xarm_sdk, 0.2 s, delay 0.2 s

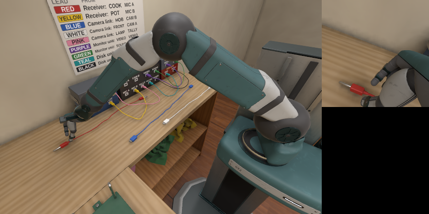R 416 -620 48, 43 -1 -90, -4 -100 0, 15, tips 15 26 124, 15 68 125, 6 44 75. Base. Camera 479 -41 540, -59 -52 -62, -66 75 0
arm.set_servo_cartesian([416.4, -619.7, 47.8, -179.7, -25.4, -2.6])
arm.set_gripper_position(131)
arm.move_thumb(15.4, 26.0, 124.5)
arm.move_index(15.3, 67.6, 125.4)
arm.move_middle(6.1, 43.9, 74.6)
base.move(0.0, 0.0, 0.0)

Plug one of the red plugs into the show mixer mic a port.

arm.set_servo_cartesian([427.7, -626.0, 41.7, -180.2, -24.5, -0.9])
arm.set_gripper_position(128)
arm.move_thumb(15.4, 25.9, 124.5)
arm.move_index(14.9, 67.9, 125.9)
arm.move_middle(6.0, 43.9, 74.8)
